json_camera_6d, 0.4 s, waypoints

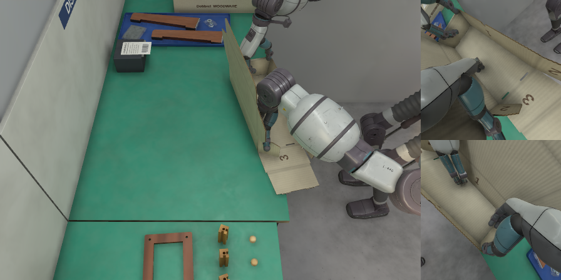R 187 -294 1348, 36 38 85, -81 59 8, 55, tips 23 19 153, 30 93 154, 7 96 154. L 171 -13 1191, -13 86 50, 2 51 -86, 119, tips 21 44 130, 27 -161 130, 7 -160 131. Base. Camera 1790, 0 -59 -80
{"right": {"position": [0.187, -0.294, 1.348], "rotation": [0.468, 0.712, -0.523, -0.805, 0.588, 0.079], "gripper": 0.055, "thumb": [0.023, 0.019, 0.153], "index": [0.030, 0.093, 0.154], "middle": [0.007, 0.096, 0.154]}, "left": {"position": [0.171, -0.013, 1.191], "rotation": [0.991, 0.104, 0.081, 0.017, 0.508, -0.861], "gripper": 0.119, "thumb": [0.021, 0.044, 0.130], "index": [0.027, -0.161, 0.130], "middle": [0.007, -0.160, 0.131]}, "base": [0.000, 0.000, 0.000]}

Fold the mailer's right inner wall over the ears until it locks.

{"right": {"position": [0.186, -0.307, 1.326], "rotation": [0.493, 0.699, -0.518, -0.799, 0.600, 0.050], "gripper": 0.069, "thumb": [0.021, 0.013, 0.153], "index": [0.030, 0.103, 0.155], "middle": [0.006, 0.102, 0.155]}, "left": {"position": [0.172, -0.008, 1.190], "rotation": [0.993, 0.109, 0.053, 0.002, 0.430, -0.903], "gripper": 0.119, "thumb": [0.021, 0.030, 0.142], "index": [0.030, -0.145, 0.144], "middle": [0.006, -0.147, 0.143]}, "base": [0.000, 0.000, -0.001]}
